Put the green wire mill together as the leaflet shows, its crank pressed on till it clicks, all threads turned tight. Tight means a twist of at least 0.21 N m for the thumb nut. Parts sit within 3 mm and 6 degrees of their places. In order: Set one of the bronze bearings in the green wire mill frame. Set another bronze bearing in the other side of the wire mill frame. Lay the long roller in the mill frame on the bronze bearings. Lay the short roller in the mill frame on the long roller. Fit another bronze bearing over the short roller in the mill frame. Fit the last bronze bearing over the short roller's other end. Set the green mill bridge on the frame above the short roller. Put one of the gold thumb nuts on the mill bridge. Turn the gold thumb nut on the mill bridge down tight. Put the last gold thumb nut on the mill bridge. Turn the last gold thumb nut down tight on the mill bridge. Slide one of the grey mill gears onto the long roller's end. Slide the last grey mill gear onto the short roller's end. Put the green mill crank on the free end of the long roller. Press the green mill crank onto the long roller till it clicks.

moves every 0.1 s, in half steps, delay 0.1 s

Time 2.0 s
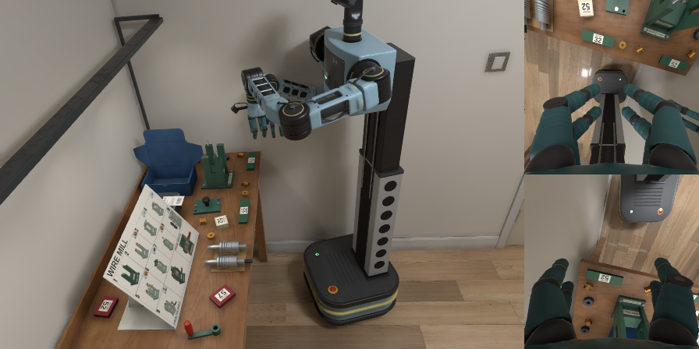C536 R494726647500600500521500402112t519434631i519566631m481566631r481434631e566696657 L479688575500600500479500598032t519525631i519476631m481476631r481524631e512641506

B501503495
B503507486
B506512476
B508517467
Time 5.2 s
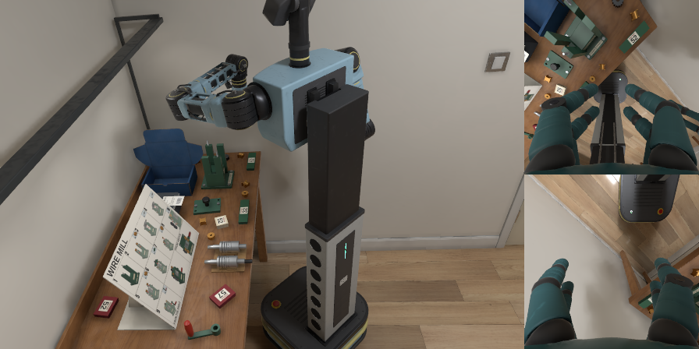C536 R533726634500600500425500434112t519434631i519566631m481566631r481434631e576696576 L463688612500600500576500566035t519526631i519474631m481474631r481526631e419641550

hold
hold
hold
hold
L500500494
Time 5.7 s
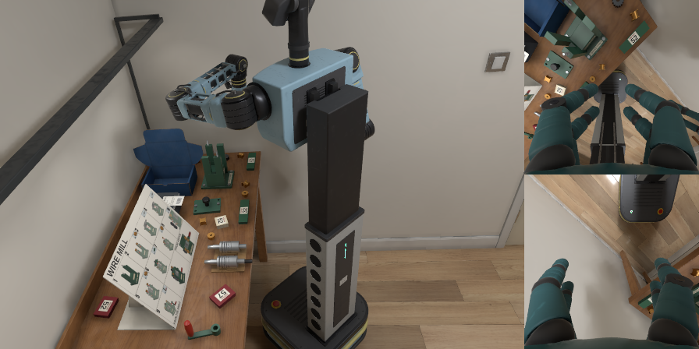C536 R533726634500600500425500434112t519434631i519566631m481566631r481434631e576696576 L463688612500600500576500566035t519526631i519474631m481474631r481526631e419641550

L495500479500506500500
L491508462500516500500
L488538460500536500500
L490574467500554500500
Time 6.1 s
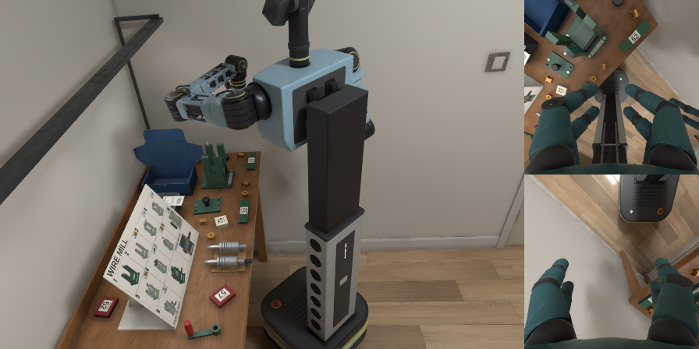C536 R533726634500600500425500434112t519434631i519566631m481566631r481434631e576696576 L462689609500600500579500561035t519526631i519474631m481474631r481526631e416642547

L493608478500570500500
L498630487500580500500
L500640492500586500500
L500644494500588500500
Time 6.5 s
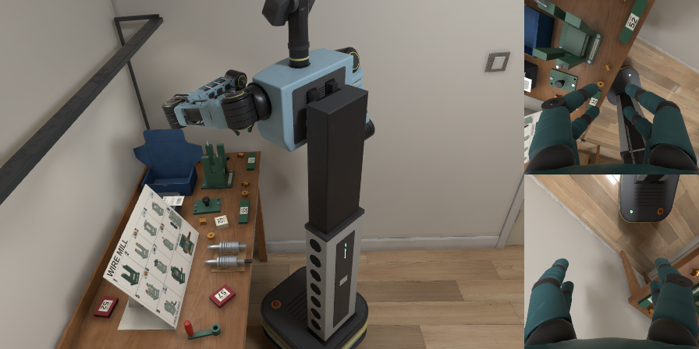C536 R533726634500600500425500434112t519434631i519566631m481566631r481434631e576696576 L461704606500600500595500532035t519526631i519474631m481474631r481526631e416647544

L500644494500588500500
L498644493501586499500
L500642494503586500500
L498640493503586500500
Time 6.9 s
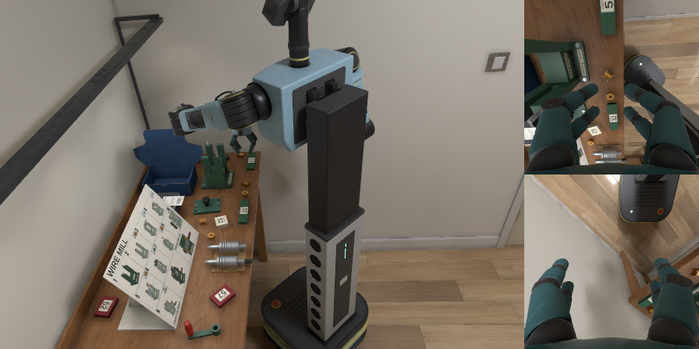C536 R533726634500600500425500434112t519434631i519566631m481566631r481434631e576696576 L460728605500600499598500481035t519526631i519474631m481474631r481526631e419655544

L500634494503584500500
L498624496503576500500
L500600497503560500500
L500572497503544500500
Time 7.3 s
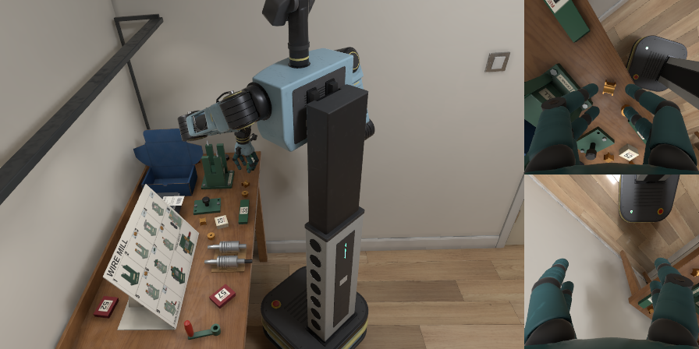C536 R533726634500600500425500434112t519434631i519566631m481566631r481434631e576696576 L460752604500600499578500438035t519526631i519474631m481474631r481526631e425663546

L500540497
L500516497500512500500
hold
hold
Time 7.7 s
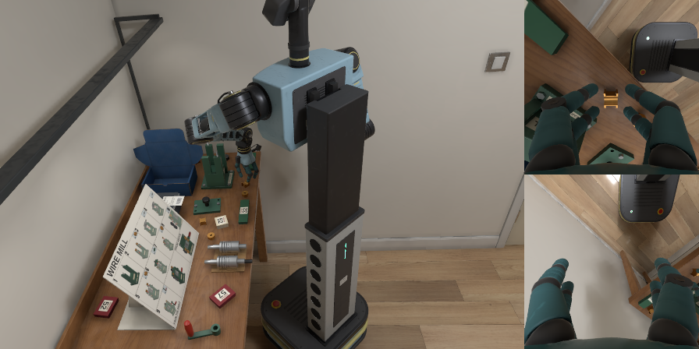C536 R533726634500600500425500434112t519434631i519566631m481566631r481434631e576696576 L460761604500600500564500423035t519526631i519474631m481474631r481526631e429666547

hold
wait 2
L500512500503498500500
L501526501
L501536501
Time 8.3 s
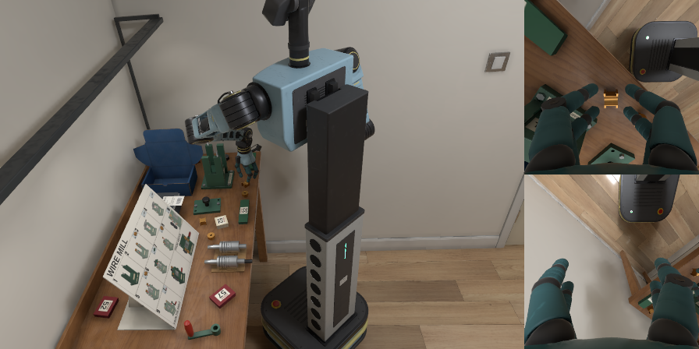C536 R533726634500600500425500434112t519434631i519566631m481566631r481434631e576696576 L460762604500600500564500424035t519526631i519474631m481474631r481526631e430667547

L501536501
L501534499500498500500
L501528499
L500518497
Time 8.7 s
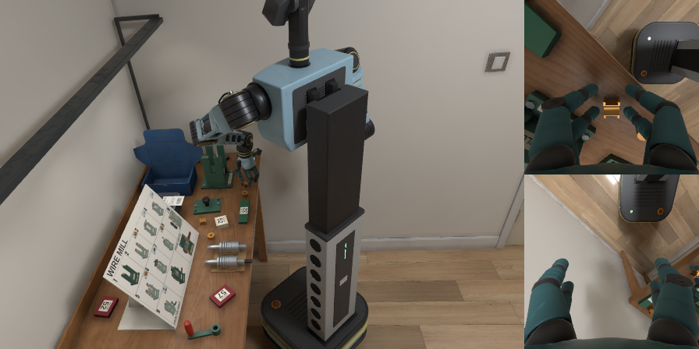C536 R533726634500600500425500434112t519434631i519566631m481566631r481434631e576696576 L460768605500600500565500424035t519526631i519474631m481474631r481526631e433670548

hold
hold
L501500499t500495500i500505500m500505500r500495500
hold
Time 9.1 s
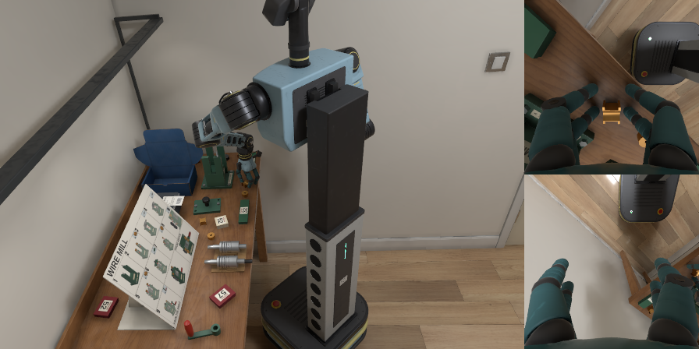C536 R533726634500600500425500434112t519434631i519566631m481566631r481434631e576696576 L460770605500600500565500424034t519525631i519475631m481475631r481525631e434671548

Lt500495500i500505500
Lt500495500i500505500m500505500r500495500
Li500505500m500505500r500495500
Lt500494498i500509497m500509497r500491497
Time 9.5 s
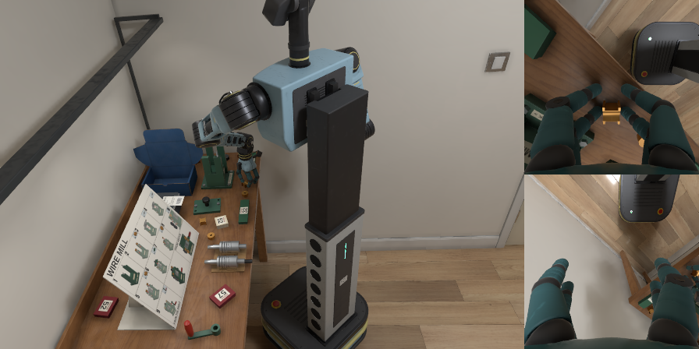C536 R533726634500600500425500434112t519434631i519566631m481566631r481434631e576696576 L460770605500600500565500424021t519518631i519481631m481480631r481520631e434671548

Lt500483493i500526488m500526488r500474488
Lt500475487i500536478m500538477r500462477
Lt500483491i500526484m500534481r500466481
Lt500510504i500487506m500500501r500499501
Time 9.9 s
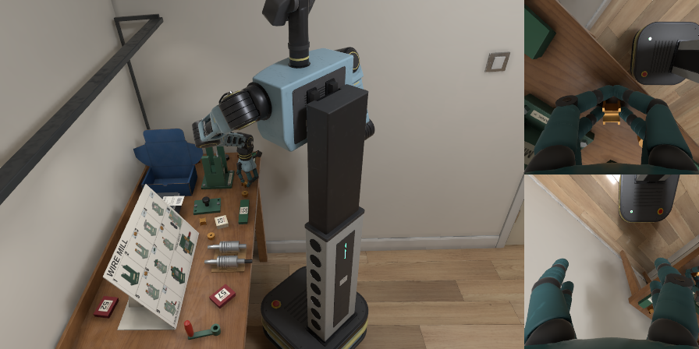C536 R533726634500600500425500434112t519434631i519566631m481566631r481434631e576696576 L460770605500600500565500424000t519507626i519497625m481483630r481517630e434671548

hold
Lt500509504m500501501r500499501
Li500492503
Lm500503500
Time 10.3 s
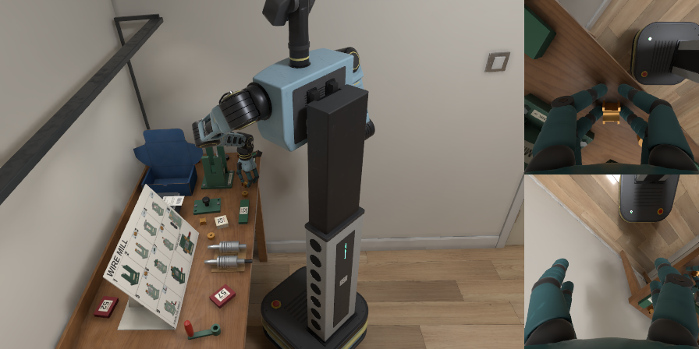C536 R533726634500600500425500434112t519434631i519566631m481566631r481434631e576696576 L460770605500600500565500424015t519516630i519486630m481481631r481519631e434671548

Lr500497500
L500490497m500504500
L500472497
L497446497503492500500m500505499r500496499
L493426496503476500500
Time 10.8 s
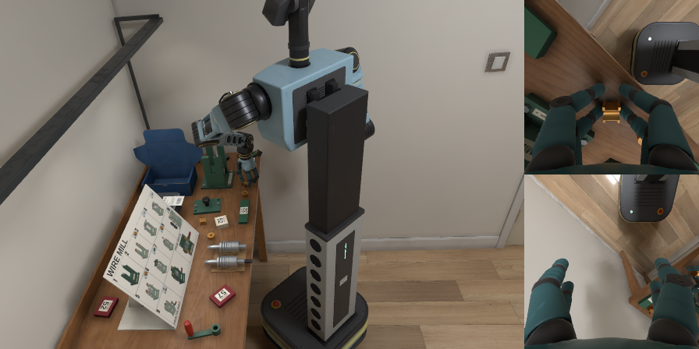C536 R533726634500600500425500434112t519434631i519566631m481566631r481434631e576696576 L460768605500600500565500424017t519517631i519483631m481481632r481519632e433670548

L487410496506454500500m500505498r500495498
L480400495507434498500r500494498
L476392494510418498500m500506498
L474386496511410499500m500506498r500494498
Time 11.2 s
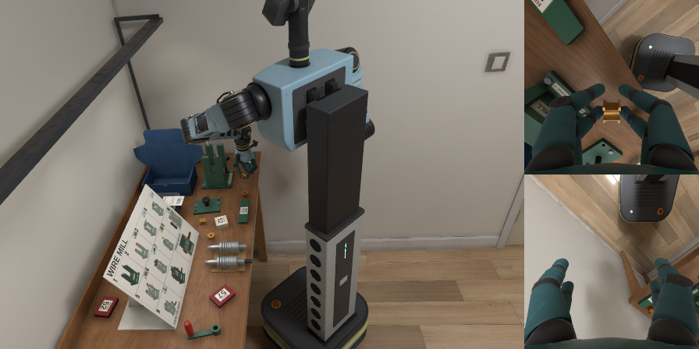C536 R533726634500600500425500434112t519434631i519566631m481566631r481434631e576696576 L459755605500600503580502440017t519517631i519483631m481481632r481519632e425664544

L473384494511408499500r500493498
L476386494511408499500m500506497
L474386496513408498500m500507497
L474388496511408497500r500492497
